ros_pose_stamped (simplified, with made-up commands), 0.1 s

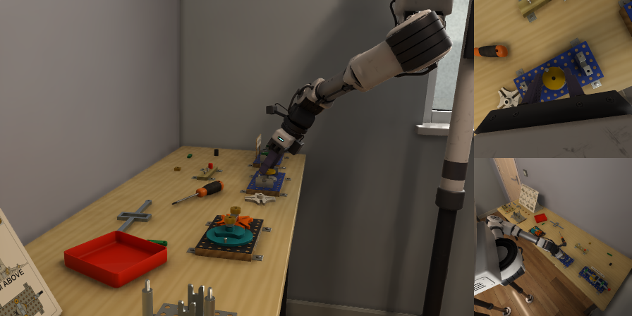R 571 150 51, 50 3 -86, 3 -100 -1, 43. Base. Camera 108 1233 350, 45 -87 -23, -89 -46 3
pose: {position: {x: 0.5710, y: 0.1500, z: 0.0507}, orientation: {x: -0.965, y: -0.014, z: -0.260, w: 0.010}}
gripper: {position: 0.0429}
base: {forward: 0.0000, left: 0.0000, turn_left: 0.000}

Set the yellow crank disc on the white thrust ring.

pose: {position: {x: 0.5709, y: 0.1495, z: 0.0472}, orientation: {x: -0.965, y: -0.015, z: -0.260, w: 0.010}}
gripper: {position: 0.0331}
base: {forward: -0.0003, left: 0.0002, turn_left: 0.000}
